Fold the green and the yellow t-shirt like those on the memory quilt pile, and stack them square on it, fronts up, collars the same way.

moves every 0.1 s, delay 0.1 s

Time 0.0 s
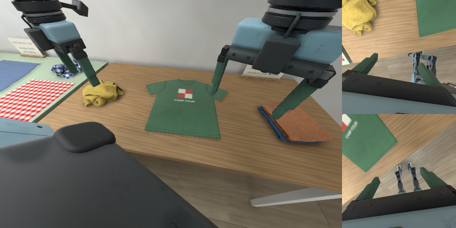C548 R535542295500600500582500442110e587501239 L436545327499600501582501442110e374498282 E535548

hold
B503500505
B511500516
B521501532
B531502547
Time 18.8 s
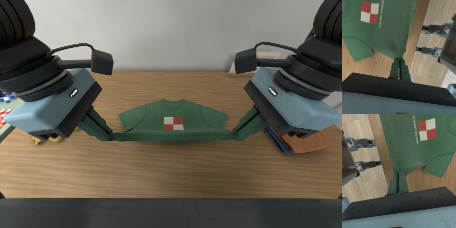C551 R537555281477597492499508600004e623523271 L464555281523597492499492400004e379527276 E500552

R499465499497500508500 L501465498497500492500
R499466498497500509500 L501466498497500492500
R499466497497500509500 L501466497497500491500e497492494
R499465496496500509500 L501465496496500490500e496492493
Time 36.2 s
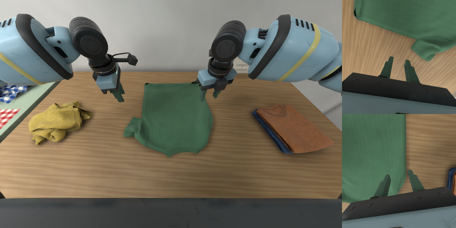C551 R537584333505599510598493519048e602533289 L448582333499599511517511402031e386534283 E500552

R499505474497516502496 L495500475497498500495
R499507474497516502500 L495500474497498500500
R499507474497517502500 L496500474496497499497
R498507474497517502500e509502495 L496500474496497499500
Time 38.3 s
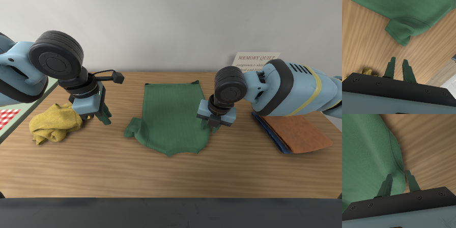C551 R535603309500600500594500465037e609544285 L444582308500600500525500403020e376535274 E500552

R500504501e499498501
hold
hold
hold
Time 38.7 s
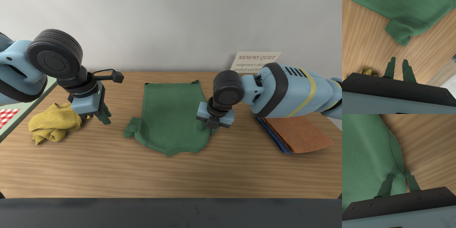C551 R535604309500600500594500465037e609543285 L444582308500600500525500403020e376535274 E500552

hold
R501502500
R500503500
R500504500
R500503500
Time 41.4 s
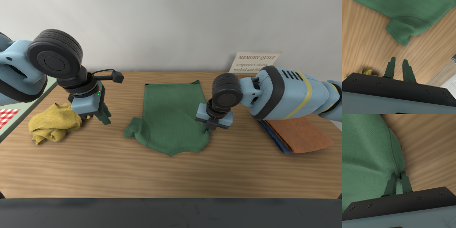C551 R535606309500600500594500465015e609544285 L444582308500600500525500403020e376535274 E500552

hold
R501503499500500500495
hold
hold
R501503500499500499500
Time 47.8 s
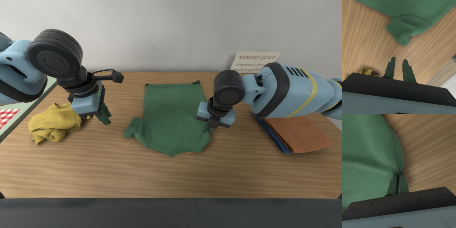C551 R535600309500600500594500465004e609541285 L444582308500600500525500403020e376535274 E500552

R497466500
R496466501e496482502
R496467500e496481501 Le500497500
R495468500e496481501
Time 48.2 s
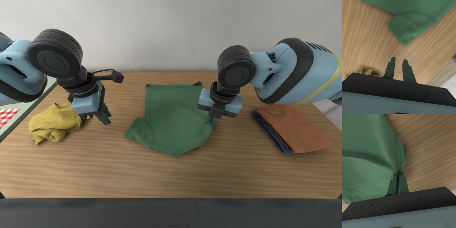C551 R534585309501600499594499465004e607533286 L444582308500600500525500403020e376535274 E500552

R495471500
R496478501
R498486500
R499494500
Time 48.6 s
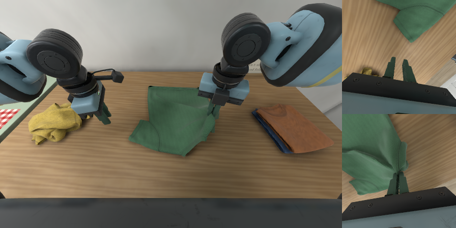C551 R532574309501600499594499465004e605528287 L444582308500600500525500403020e376534274 E500552

hold
hold
hold
hold
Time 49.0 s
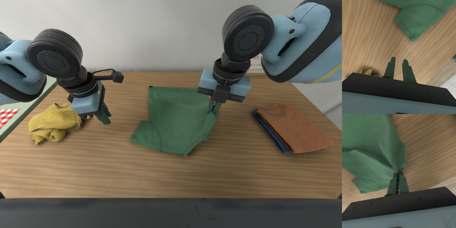C551 R532574309501600499594499465004e605528287 L444582308500600500525500403020e376534274 E500552

hold
hold
hold
hold
hold
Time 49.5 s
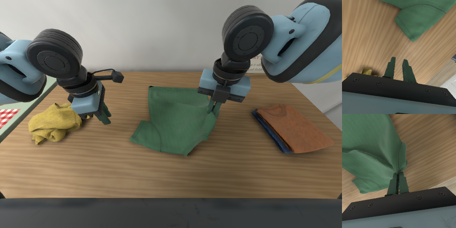C551 R532574309501600499594499465004e605528287 L444582308500600500525500403020e376534274 E500552

hold
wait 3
R497501500500499499500
R493503501500498497500 L500500500500500499500
R488507502500497494500 L498500500500500498500
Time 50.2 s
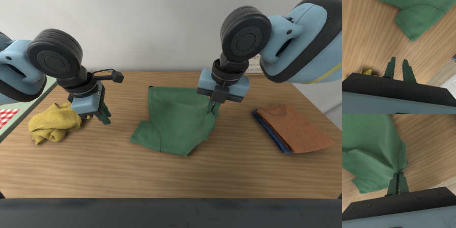C551 R531574309502600499594498466004e604528287 L444582308500600500525500403020e376534274 E500552

R485510503500496492500 L497500500500500498500
R482511503500495490500 L497500500500500498500
R482512503500495490500 L497500500500500497500
R482513503500496492500 L497500499500500497500
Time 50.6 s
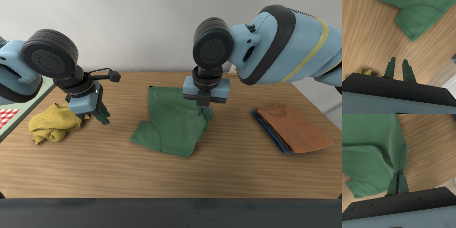C551 R523579311517599500595484473004e590527294 L443582308504600500525499403020e374535272 E500552

R482514503500497493500 L497500499500500497500
R483515503500498493500e469496507 L497500500500500498500
R483515502500498493500e468490505 L497500500500500498500
R483515502500498494500e471494504 L497500500500500497500
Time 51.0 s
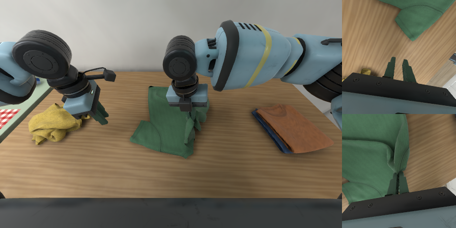C551 R516586312527596500594473477004e577526297 L442582308507600500525498403020e372536270 E500552

R483516503499498494500 L497500500500500497500
R483516503499498495500 L497500500500500498500
R484516503499498496500 L497500500500500498500
R484516503500498497500 L497500500500500497500
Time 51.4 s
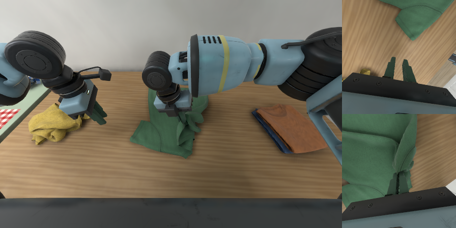C551 R508592313535594499592466480004e565529299 L441582308511599500525497403020e370537267 E500552

R485515503500498498500 L497500500
R489511502 L498500500500500498500
R493508501500499499500
L500500500
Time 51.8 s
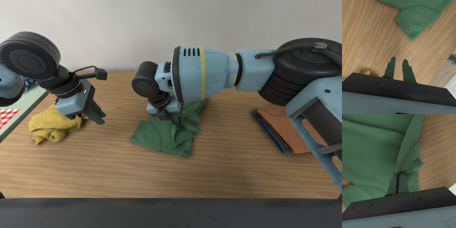C551 R503598314537593500591463482004e558532299 L440582308514599500525496403020e369537266 E500552

hold
hold
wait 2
R499500500499500500514 L501500500
R499500500499500500531 L502501500
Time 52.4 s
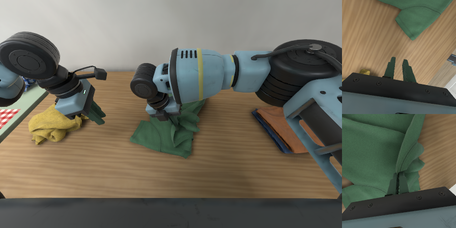C551 R503598314537593500591463482011e557533299 L440582308514599500525497403020e369537266 E500552

R500500500 L502501500
hold
hold
R500499500500499501500
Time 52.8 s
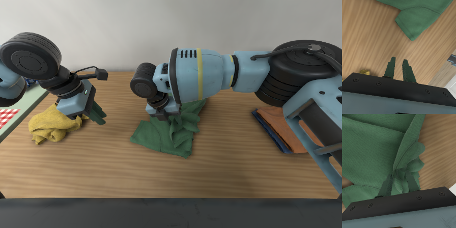C551 R503598314537593499591463482035e557533299 L440582308514599500525497403020e369537266 E500552

R501491500498494503500 L503501500500499501500
R503482500496489504503 L507503499500499502503
R507477500495486505500 L509504499500499502500
R509477500495485506500 L509504499
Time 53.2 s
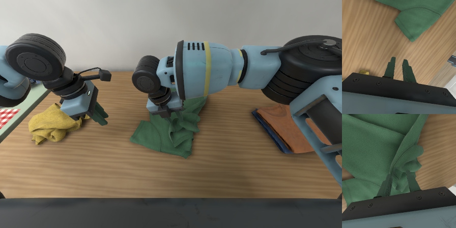C551 R504593314533594500594467494038e560531299 L442583308512599500526497404023e370537267 E500552

R510482501495485506500e521490499 L509504500499499501500
R510488500495485505500 L508504500499499502500
R510494500496484504500 L508504500500499502500
R510499500497484504503 L509504499500499502500
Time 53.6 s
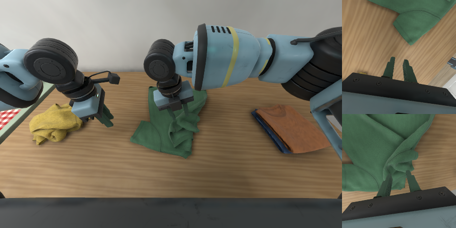C551 R509586314524597500595476522038e571528298 L446586308510600500528497404023e374538272 E500552

R510500500498484504500 L509504499
R510500499498484504500 L509504499500499501503
R509500499498484503500 L509504499500499502500
R509500498498484503500 L509503500500499502500
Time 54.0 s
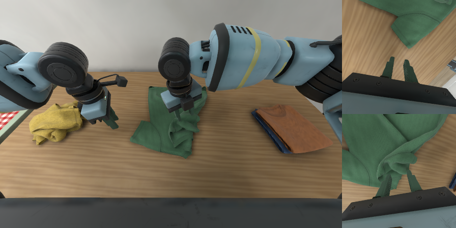C551 R513586314518598502587483545041e579529297 L450587307507600500529498404026e377538275 E500552

R510500498498484504500 L508504500500499501500
R510500498498484504500 L508504499500499501500
R510500498498484504500e518500495 L509504499500499502500
R510500497498483504500 L509504500500499502503e508498508
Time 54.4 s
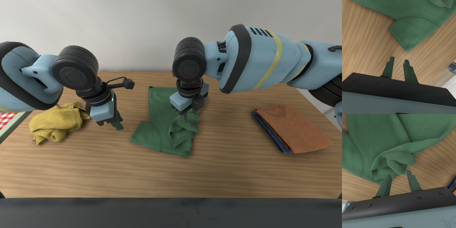C551 R517586313512599503576488564041e585530296 L454589307506600500531498405026e379539278 E500552

R511500497498483503500 L508503500500499502500
R511500496498484503500 L509503499500499502500
R511500496497484504500 L509504499
R511500496497484504500 L509504499500499501500
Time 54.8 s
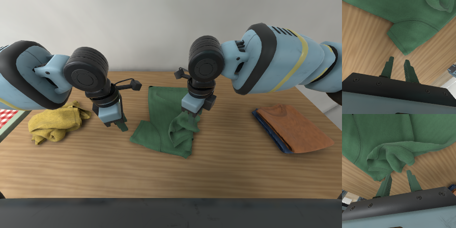C551 R522585311505600502556495583041e595531292 L458590307502600500532499405029e384537282 E500552

R511500496498484504500 L508504500500499502500
R510500496498485503500 L508504500500499502500
R508500497499489502500 L506503500
R505500498499494501500 L503502499
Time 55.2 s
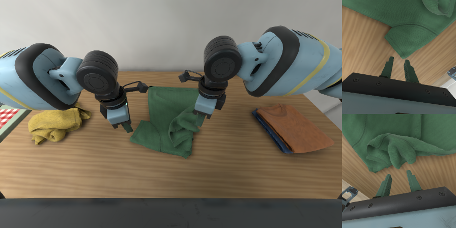C551 R526585310500600500537500593041e601533290 L461591307500600500534500406029e388538284 E500552

R502500499499497501500 L501501500
hold
hold
hold
R500502500500499500500 L500501499500502500500
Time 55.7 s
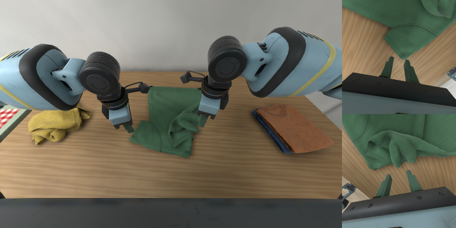C551 R527585309499600499534501594041e602534289 L462591307500600500534500406029e388538285 E500552

R499505501500497500500 L500502499500505500500
R499508501500494500500 L501504499500509500500
R500510502500492500500e500502500 L501506498500512500500
R500512502500491499500 L501507498500514500500
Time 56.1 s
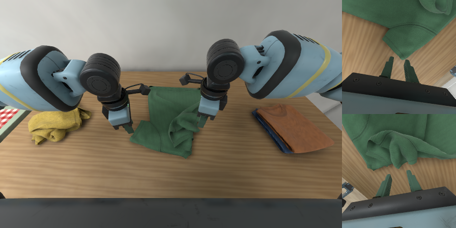C551 R527587310499600499530501595041e602535289 L462592306500600500526500404029e388539285 E500552

R499513502501490499500 L501507498500515500500
R499514502500489500500 L501509497500515500500
R499512502500490500500 L501508497500515500500
R500512502500491500500 L501507498500515500500
